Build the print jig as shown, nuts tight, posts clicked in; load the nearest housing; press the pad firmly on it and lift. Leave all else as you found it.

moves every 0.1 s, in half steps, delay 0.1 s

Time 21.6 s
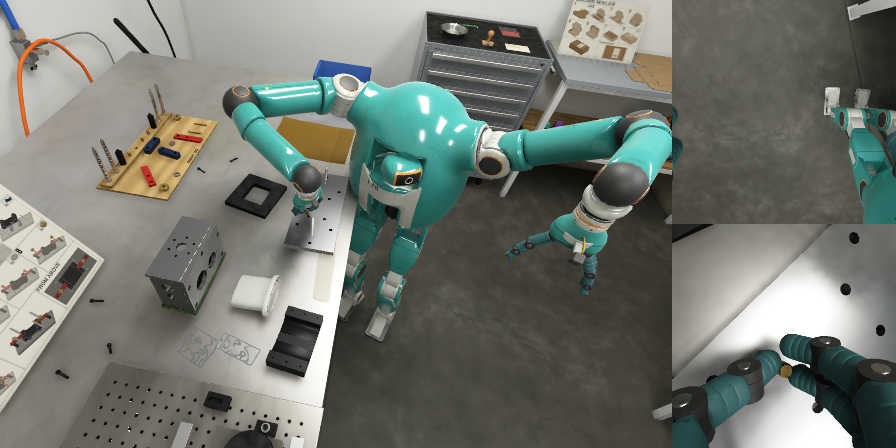C549 R494715451499590544575472559001t500490646i512506646m488510647e447647480 L622657361500600500414500551126t500575645i512426647m488426647e671609417

R500516500
R500516500
hold
hold
R500500500
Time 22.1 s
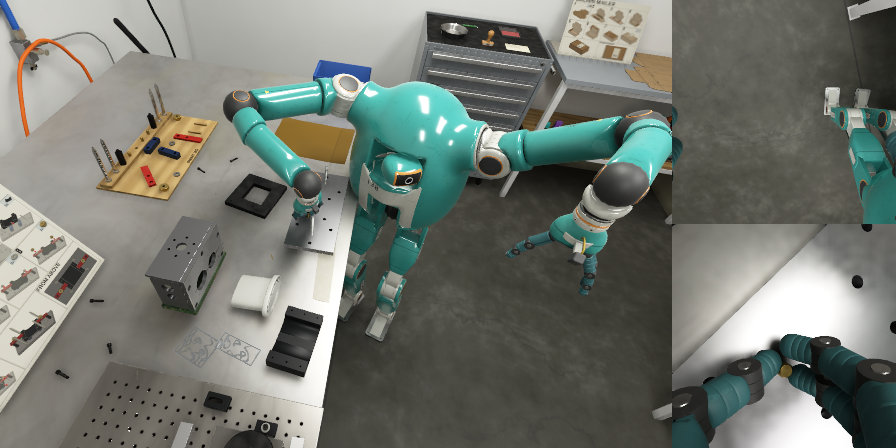C549 R494719451499590544575472559001t500490646i512506646m488510647e447649479 L622657361500600500414500551126t500575645i512426647m488426647e671609417

hold
Rt500503499m500496498
Rt500501500m500499500
Rt500499500i500501500m500501500
Rt500497500i500503500m500502500
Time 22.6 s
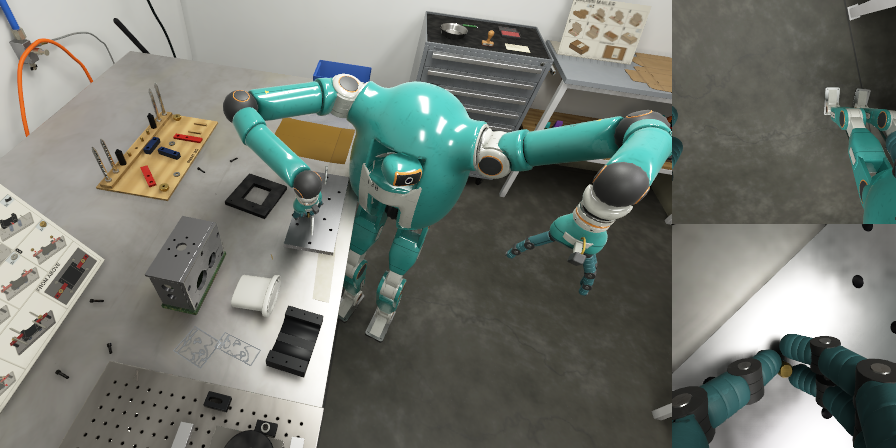C549 R494719451499590544575472559002t500489646i512506646m488510648e447649479 L622657361500600500414500551126t500575645i512426647m488426647e671609417

Rt500496500i500504500m500503500
Rt500495499i500505500m500504499
Rt500495499i500507500m500505499
Rt500497500i500506501
Rt500499500m500502500
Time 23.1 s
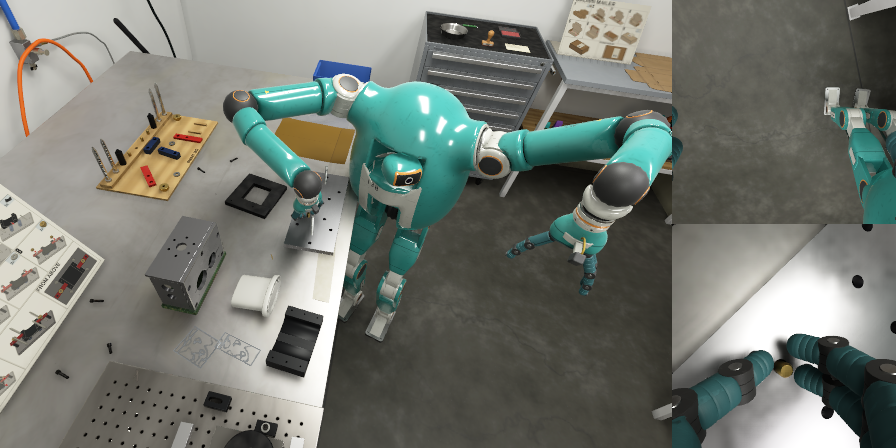C549 R494719451499590544575472559012t500484646i512511646m488514647e447649479 L622657361500600500414500551126t500575645i512426647m488426647e671609417

Ri500503501
R500498500
R500484500
R500470500
R500466500
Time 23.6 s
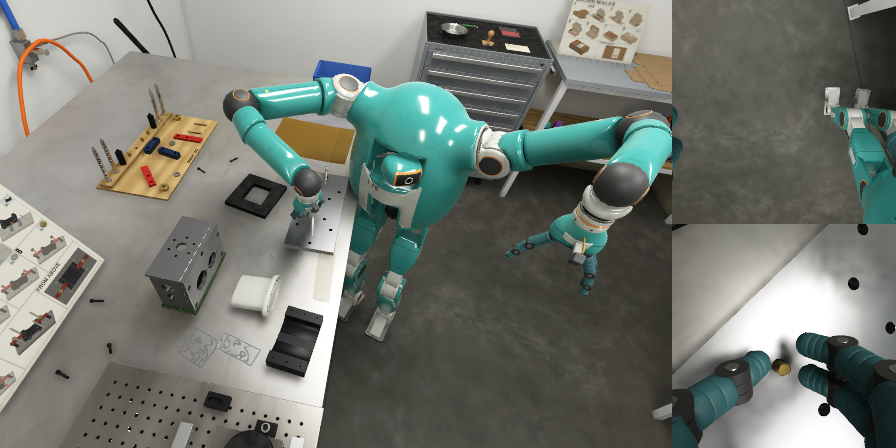C549 R494717451499590544575472559016t500483646i512516647m488517647e447648479 L622657361500600500414500551126t500575645i512426647m488426647e671609417

R500470500
R500482500
hold
hold
R496500501
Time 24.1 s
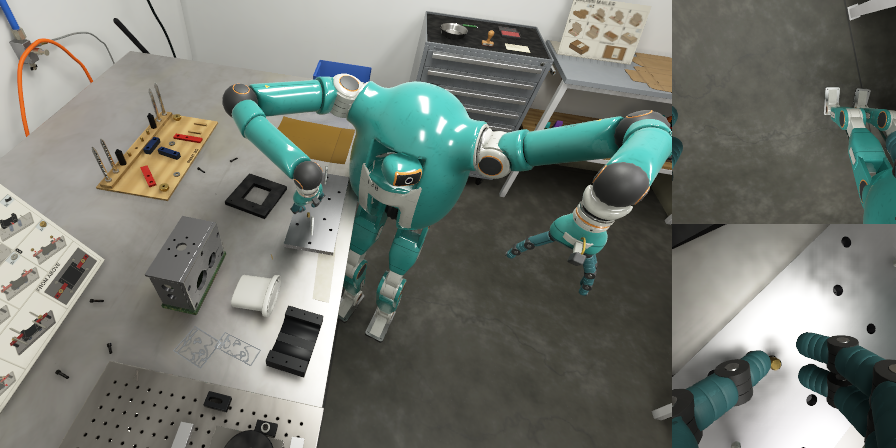C549 R494712451499590544575472559017t500483646i512516647m488517647e447645480 L622657361500600500414500551126t500575645i512426647m488426647e671609417

R477500512498494501500
R453498524497486500500
R430498537496482498500
R412498545496478498500
R407498549496476498500
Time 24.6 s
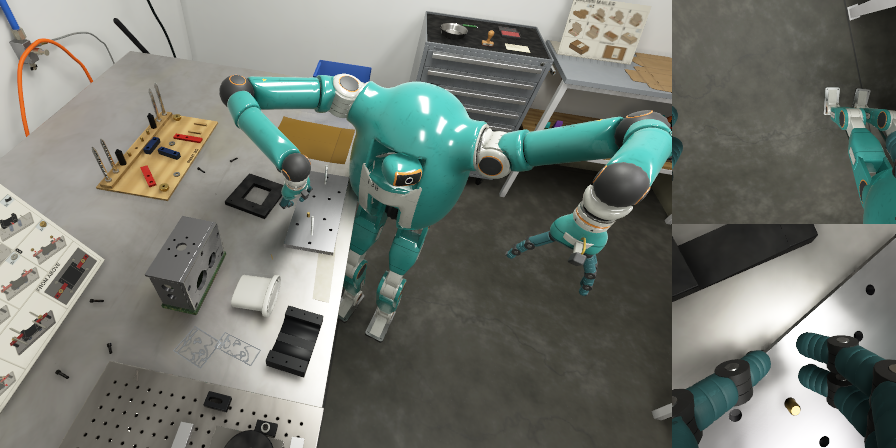C549 R482711457495591542568473568017t500483646i512516647m488517647e443644489 L622657361500600500414500551126t500575645i512426647m488426647e671609417

R408496548495476496500
R408496548494474499500e491478599
R407496549494474499500e498478596
R407496549496476498500e505482591
R407498549497476500500
